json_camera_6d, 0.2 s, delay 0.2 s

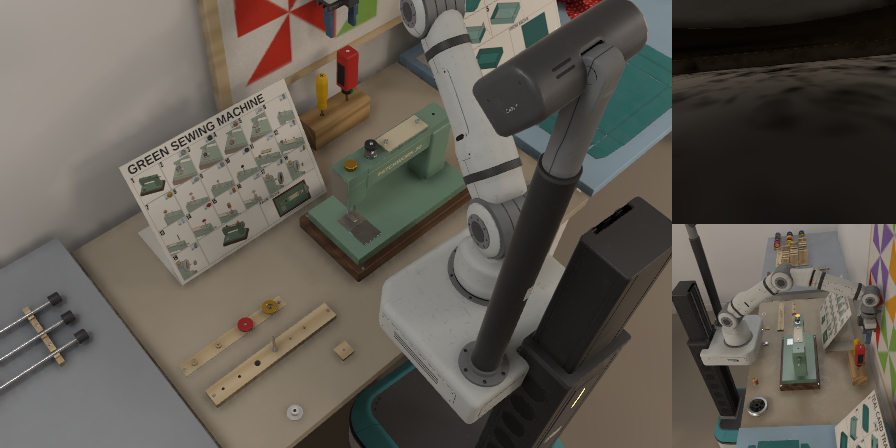R 12 -471 1636, 0 61 79, 76 -52 40, 60. Base. Camera 2079, 0 -61 -79
{"arm": {"position": [0.012, -0.471, 1.636], "rotation": [-0.655, -0.597, 0.463, 0.755, -0.518, 0.402], "gripper": 0.060}, "base": [0.000, 0.000, 0.000]}

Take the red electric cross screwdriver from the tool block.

{"arm": {"position": [0.024, -0.433, 1.666], "rotation": [-0.662, -0.593, 0.458, 0.749, -0.523, 0.406], "gripper": 0.060}, "base": [0.000, 0.000, 0.000]}
